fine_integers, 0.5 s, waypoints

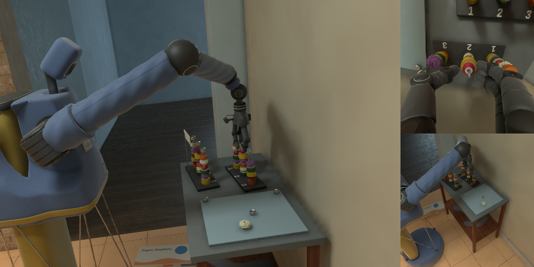R 833 108 173, 0 -1 -100, -16 99 -1, 35, tips 0 -30 177, 15 28 178, -15 28 178. Base. Camera 556 -1370 736, 5 95 -31, 99 -8 -9
83267,10801,17277,-2444,31310,-131,3515,0,-2955,17656,1517,2808,17797,-1517,2812,17797,0,0,0

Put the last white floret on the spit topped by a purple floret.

81228,6360,25169,-2458,31139,-115,4687,0,-3556,17656,1517,3408,17796,-1517,3413,17797,-1,-2,1
